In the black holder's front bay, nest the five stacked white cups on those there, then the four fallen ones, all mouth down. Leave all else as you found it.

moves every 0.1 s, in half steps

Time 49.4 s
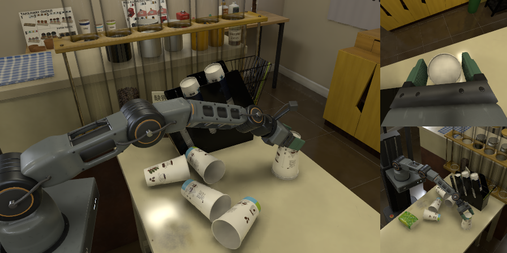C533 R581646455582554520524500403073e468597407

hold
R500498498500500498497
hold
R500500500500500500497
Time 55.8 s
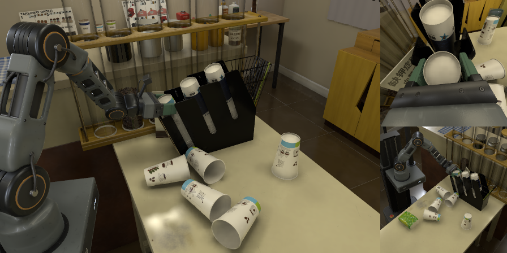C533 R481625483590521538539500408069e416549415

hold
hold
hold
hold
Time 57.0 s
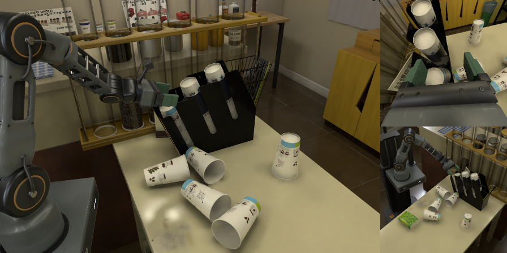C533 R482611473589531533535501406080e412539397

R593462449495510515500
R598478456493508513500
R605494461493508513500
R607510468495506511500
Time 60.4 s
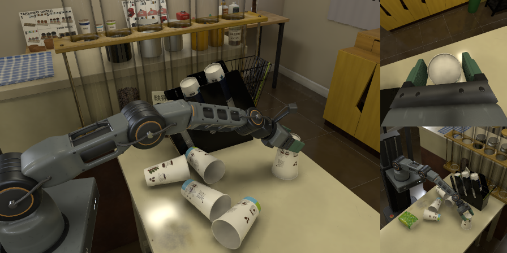C533 R581648455582554520524501403074e468598407

R502502500500500498497
hold
R500500500500500500497
hold
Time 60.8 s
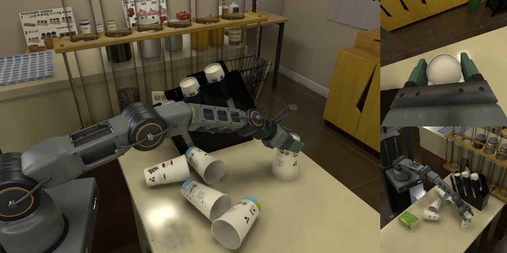C533 R582649455582553520524501403068e468599407

R500500500500500500497
hold
R500500500500500500497
hold
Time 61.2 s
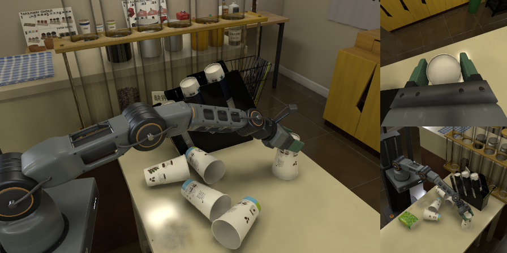C533 R582648455582553520524501403065e468599407

hold
hold
R500500498500500500497
R500486498
R498462498
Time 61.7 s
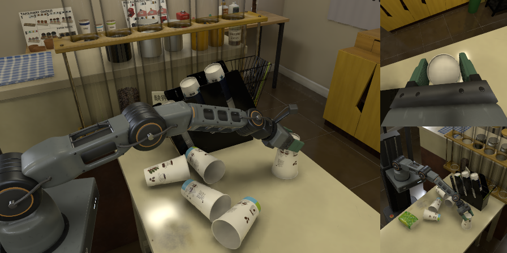C533 R582648455582553520524501403062e468598407

R487438501
R472418504498500498497
R458410507
R443410510498498498500
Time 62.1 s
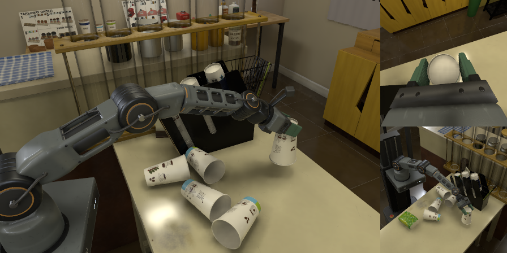C533 R576631456583552520524500403061e463583406

R432412512
R428418511498500500497
R424422510498500500500
R418424509498498498500
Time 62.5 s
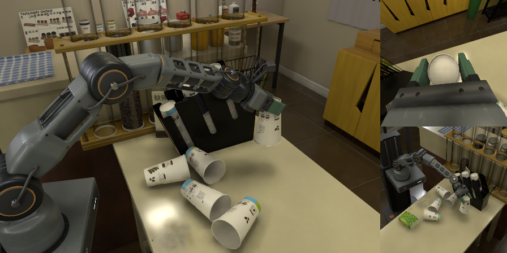C533 R561613458583551520525499403059e451562404

R416426508499498496500
R414428508499498496497
R413434506501498496500
R411436505501498496500
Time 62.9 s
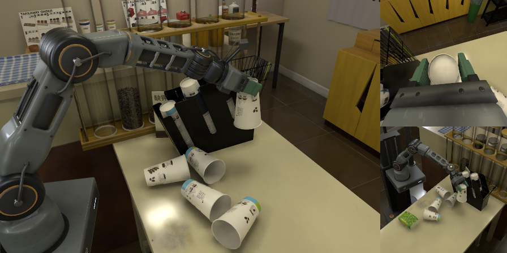C533 R542597459585548522526498404058e435548399

R409436505501498494500
R407436504502498492500
R407442504502498492497
R405446506502498490500
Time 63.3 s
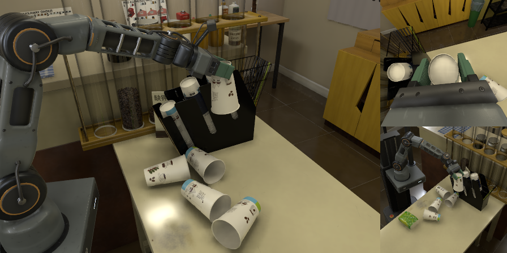C533 R524585460587544524527497404057e419539391

R401454511502496490500
R396462516504496491500
R396476525505494489500
R395492532506492489500
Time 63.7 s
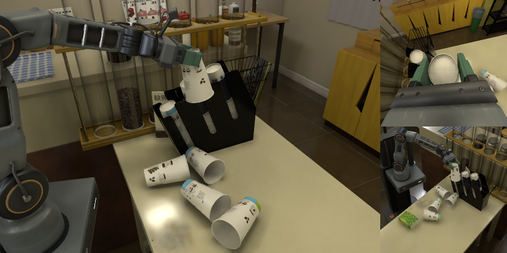C533 R499575463590535528531497405056e407535383

R399508539506492489497
R402522546506492489500
R412532548506492491500
R424538547506492491500
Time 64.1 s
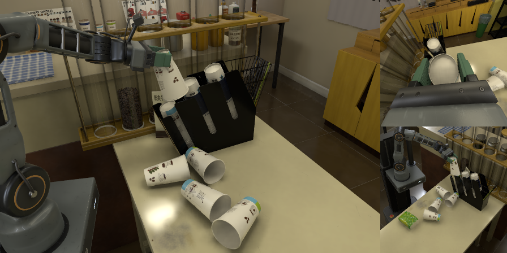C533 R478579471590526534536499407056e403535381

R438538540506494491500
R455532529505494495500
R473522519503496497500
R490510508
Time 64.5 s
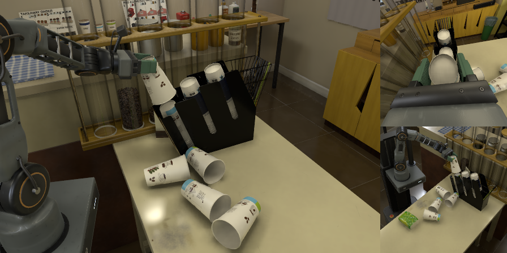C533 R468586477590520539539501408055e403535386

hold
hold
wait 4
R500498498
hold
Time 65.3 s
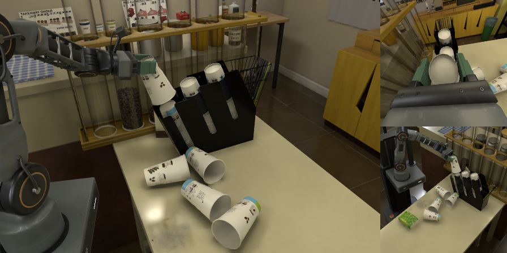C533 R468586478590520539540500408055e403535386

hold
hold
R505516503
R511534505500500502500
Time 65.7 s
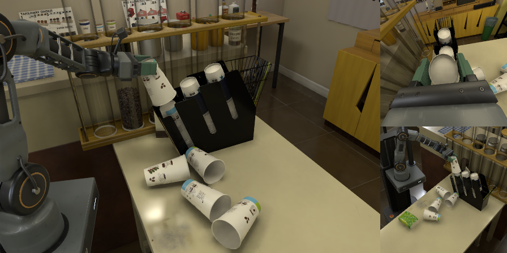C533 R468588478590520539539501408055e403536387

R517550508
R519556508
R525570509
R528582510
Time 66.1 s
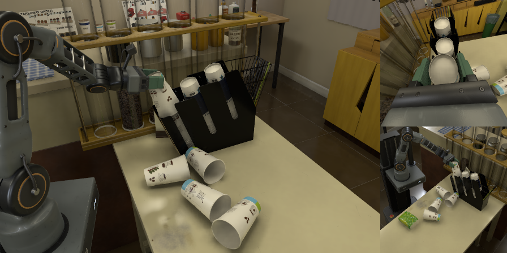C533 R473602480590521539539501408055e407538396

R528584512
R526582512
R525572509
R521562507
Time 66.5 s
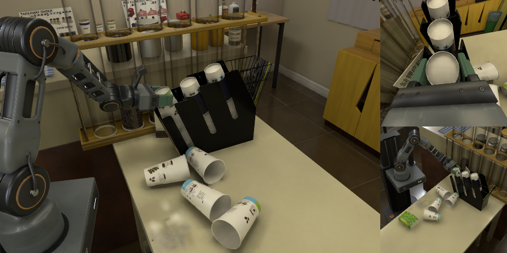C533 R479618482590521539539501408060e413544409

R515550505500498502497
R511538505500498502509
R507522504
hold
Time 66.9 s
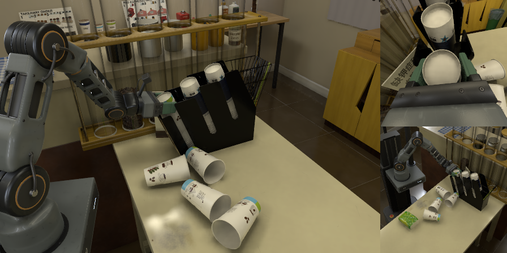C533 R480624483590521539540501408066e416548414

hold
hold
hold
hold
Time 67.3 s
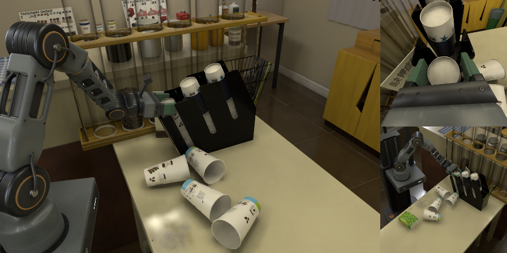C533 R481625483589521539540501408069e416548414

hold
hold
R480484489
R459472481500502502514
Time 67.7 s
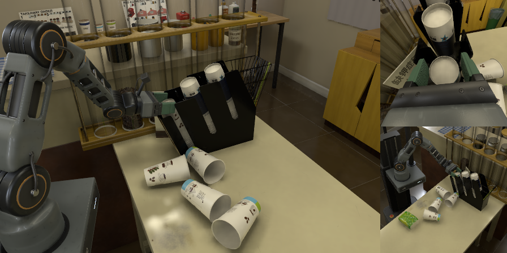C533 R478622482589522539540501408069e415547413

R445470470498502508500
R441482459497502516500
R445512443493504525500
R452542428488508534500
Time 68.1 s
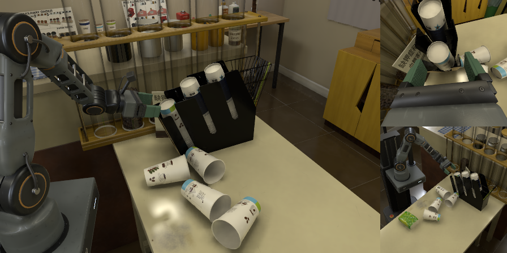C533 R466622471586536536537502407083e408540402

R467570427488510536500
R481588428486512536500
R493596429484512535500
R497596430486512536500
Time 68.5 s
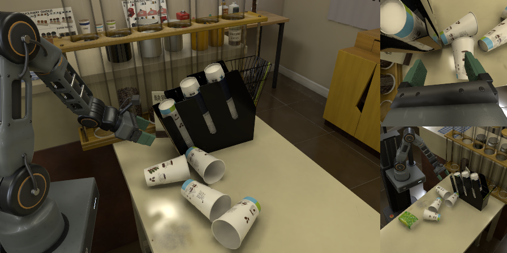C533 R462641455576561524529501404083e408539399

R496586434489512532500
R493574437490510528500
R491554447493506523500
R492534461497502516500
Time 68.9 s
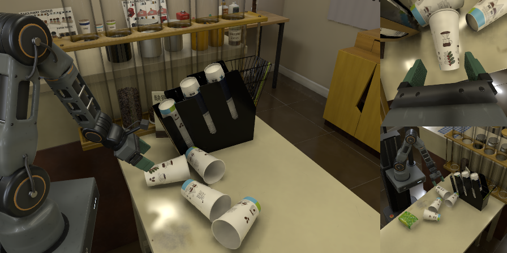C533 R461655443564575515523500403083e413541402

R494516478498500508500
hold
hold
hold
R507524504500502500497
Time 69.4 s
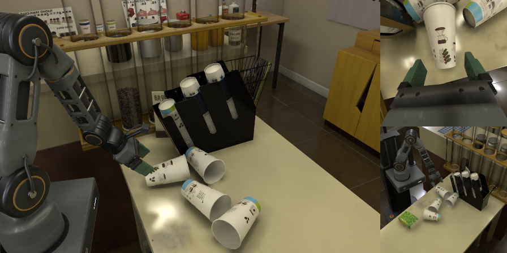C533 R460656441562577515523500403083e414541401

R513550505
R517566508
R517566506
R513556505500502502500
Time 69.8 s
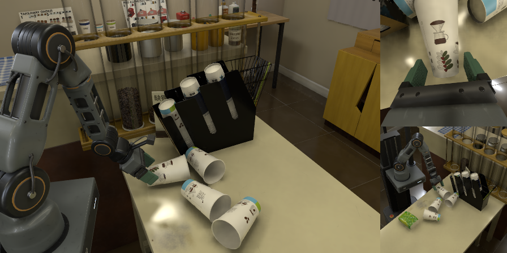C533 R464669442563577514522500402080e421549414

R509538504500502502497
R504520501
R500506500500500500497
R500500500
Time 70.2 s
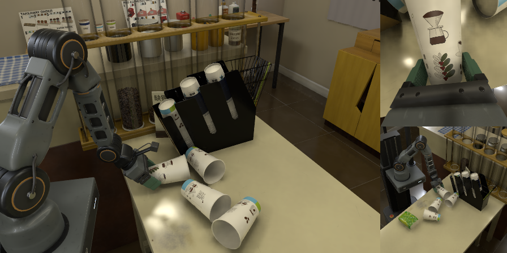C533 R465674443562577513521500402074e424553418

R500498500500500500497
hold
R500500500500500500497
hold
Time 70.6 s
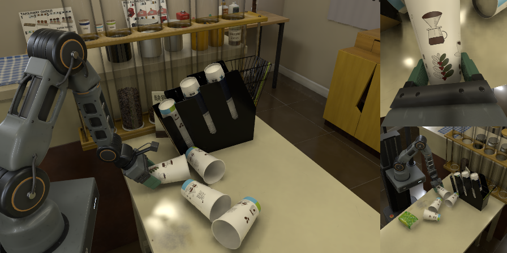C533 R465674443562577513521500402068e424553418

R500500500500500500497
hold
hold
R500500500502500500497
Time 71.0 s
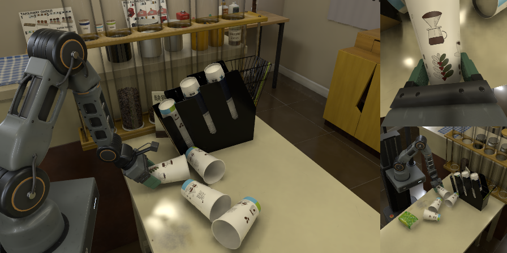C533 R465674443562577513521500402066e424553418

hold
R500500498
R500500498498500500497
hold
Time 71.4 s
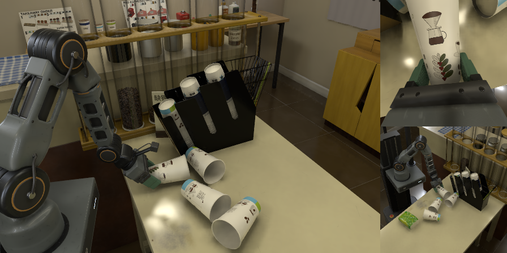C533 R465674443562577513521500402064e424553418

hold
R494476499
R488452497502500500497
R488450499510498510500
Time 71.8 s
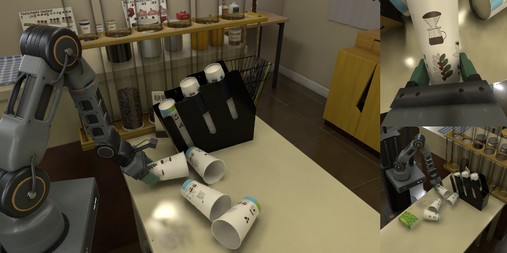C533 R464671443562577513521500402063e421549414

R491460502516498520500
R499464506521500527500
R499462506522502529497
R497456503522502531500
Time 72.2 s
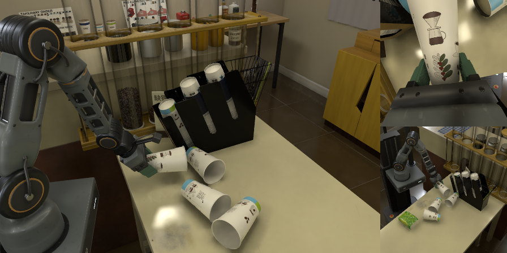C533 R462660444547585525519519404061e419542401

R495450503522502531500
R494442501522502531500
R490434498517504532500
R487426495515506534497
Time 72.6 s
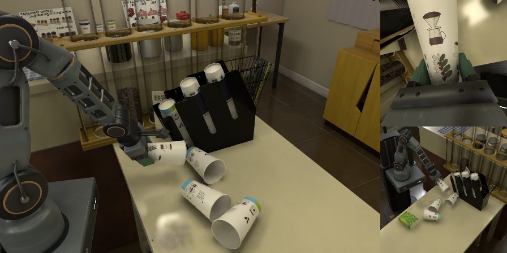C533 R461650444529588537512535407060e412537387

R483418492511508535500
R481408494510508537500
R479404495508508537500
R480402500506510536500
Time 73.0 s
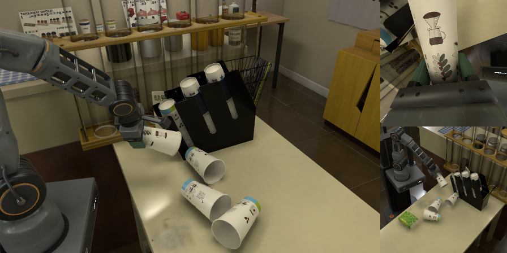C533 R456628443505590544493545411059e402534375

R478400506504510538500
R482406517504510538497
R489412530506510538500
R500424547506510538500
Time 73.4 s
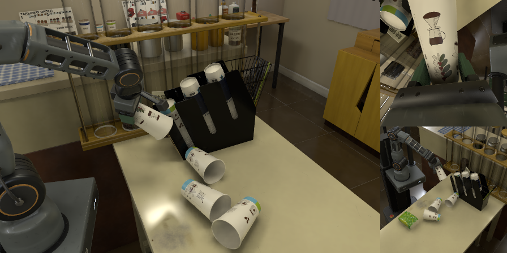C533 R453607446483586548474543414058e399534373

R511434564506510538500
R521446582508510539500
R529458592508510537500
R531468593507510534500
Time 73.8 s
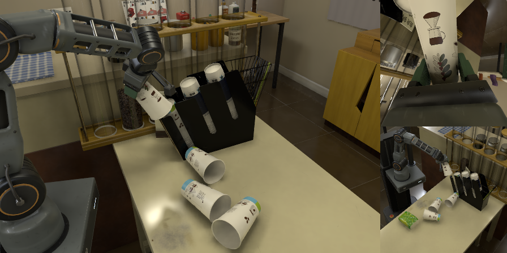C533 R456595462464577553456536418057e411536383

R530476586507508532500
R525484571507508526500
R520492551504506517500
R510496529502504509500
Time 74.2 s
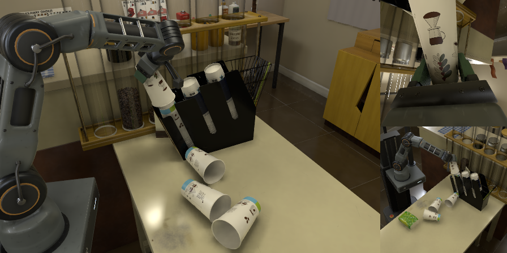C533 R462591477453568557446529421057e423541393

hold
hold
hold
R507516504502500500500
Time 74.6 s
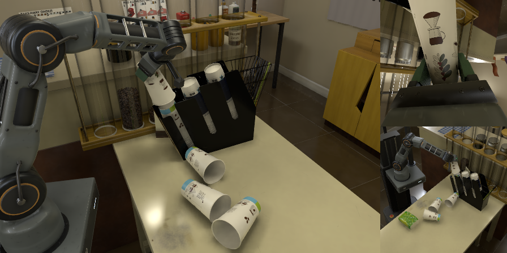C533 R462591478453567558445529422057e424541394

R514534509
R518548510
R521558509
R525570509
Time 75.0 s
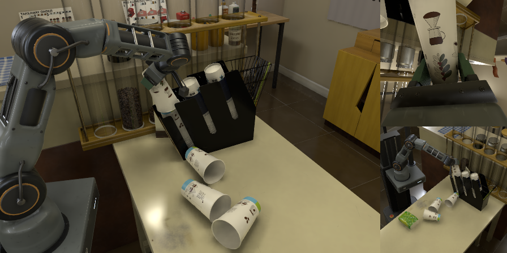C533 R466601480452566558445529422057e428544397

R527578510
R525572509
R521560509500500498500
R515546507
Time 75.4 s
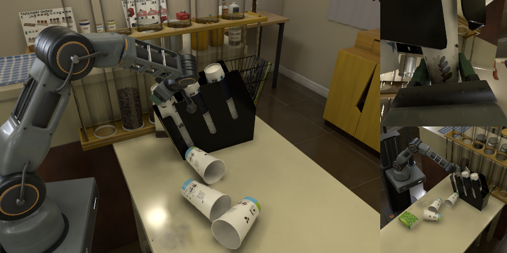C533 R471616482453566558445529422059e435550402

R511536505500500500521
R506520501
hold
hold
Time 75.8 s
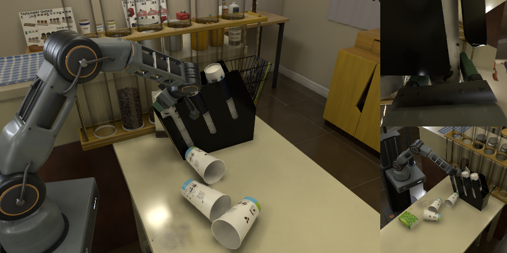C533 R472621483453566558445529422070e438552404

hold
R500498500
hold
hold
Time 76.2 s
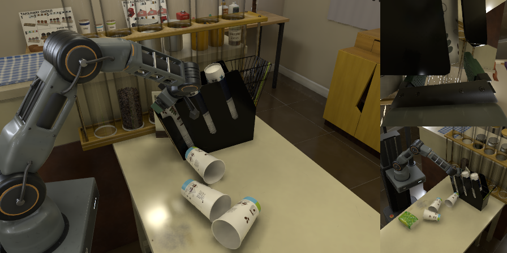C533 R472620483453566558445529422080e437552404

hold
hold
hold
R493480496500502498507
